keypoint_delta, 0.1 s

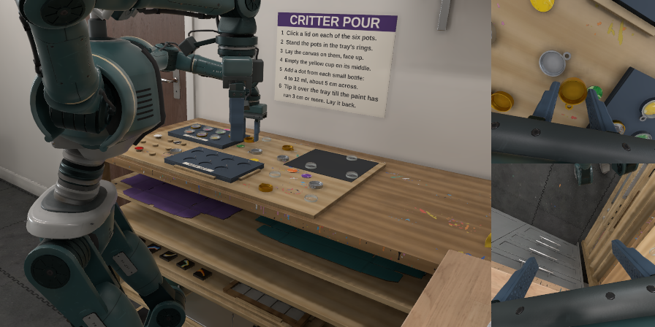R -14 198 760, 0 100 0, -5 0 100, 110. L 23 441 1515, 0 100 0, -91 0 42, 40. Base. Camera 500, 1 34 94, 100 -2 0

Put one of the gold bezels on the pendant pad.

R500500500 L443486472507500499493500497 B500500500
